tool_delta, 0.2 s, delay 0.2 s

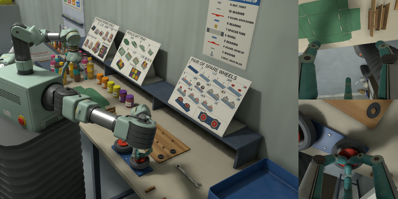R -11 868 1079, 0 100 0, 53 0 -85, 8, tips 0 -12 131, 10 6 132, -11 6 132. L -421 673 1599, 0 100 0, 84 0 -54, 142, tips 0 82 147, 71 -41 147, -71 -41 147. Base. Camera 923, 2 46 89, 100 -4 0

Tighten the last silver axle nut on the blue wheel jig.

R500500501500500610492t500507495i490493492m511495492 L500500500 B500500500
